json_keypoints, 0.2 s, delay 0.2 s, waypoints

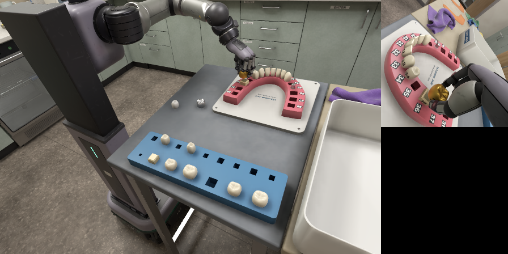R 216 -502 84, 0 0 -100, -23 -97 0, 15, tips 13 19 104, 13 56 106, 6 38 52, -9 36 47. Base. Camera -428 -746 477, 58 46 -67, 52 -84 -13
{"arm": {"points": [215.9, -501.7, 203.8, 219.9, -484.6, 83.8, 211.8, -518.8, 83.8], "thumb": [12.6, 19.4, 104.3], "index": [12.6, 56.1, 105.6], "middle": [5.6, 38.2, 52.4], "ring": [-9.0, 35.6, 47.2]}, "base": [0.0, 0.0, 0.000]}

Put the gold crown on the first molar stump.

{"arm": {"points": [218.3, -501.2, 193.8, 220.9, -490.9, 73.8, 216.1, -511.1, 73.8], "thumb": [13.6, 32.5, 101.7], "index": [14.7, 43.9, 102.5], "middle": [5.6, 37.5, 53.2], "ring": [-9.0, 35.6, 47.1]}, "base": [0.1, -0.1, 0.000]}
